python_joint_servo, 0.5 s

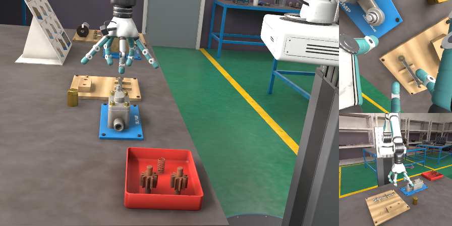R joints 4 40 102 1 38 70, 597 -33 126, 0 1 -100, 27 -96 -1, 90, tips 0 -59 147, 113 -36 129, 29 40 147, -30 41 147, -109 -35 133. Torso joints 715. Camera 346 1198 441, 6 -94 -35, -99 -10 9
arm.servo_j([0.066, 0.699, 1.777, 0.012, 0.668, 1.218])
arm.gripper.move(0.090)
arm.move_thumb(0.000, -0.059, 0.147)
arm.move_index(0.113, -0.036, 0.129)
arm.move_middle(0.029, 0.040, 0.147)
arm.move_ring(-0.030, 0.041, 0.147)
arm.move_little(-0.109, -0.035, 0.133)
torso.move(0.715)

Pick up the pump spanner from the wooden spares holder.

arm.servo_j([0.122, 0.804, 1.733, -0.001, 0.600, 0.975])
arm.gripper.move(0.051)
arm.move_thumb(0.000, -0.040, 0.142)
arm.move_index(0.113, -0.036, 0.130)
arm.move_middle(0.016, 0.023, 0.133)
arm.move_ring(-0.017, 0.023, 0.133)
arm.move_little(-0.113, -0.036, 0.129)
